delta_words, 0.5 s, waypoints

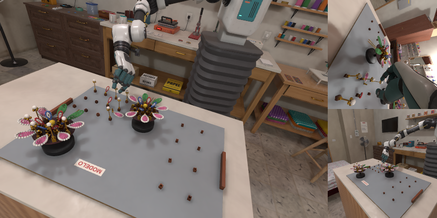R -126 363 576, -36 83 -42, 72 -4 -69, 14, tips 15 27 124, 15 66 125, 6 44 74, -10 41 66, -21 39 60. Base. Camera 475, 10 60 79, 99 -16 0

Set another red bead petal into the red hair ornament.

R left 32 down 47 away 16 tipnear 1 ccw 8 open 1t500500500i500501500m500500499r500500499l499500500 B500500500
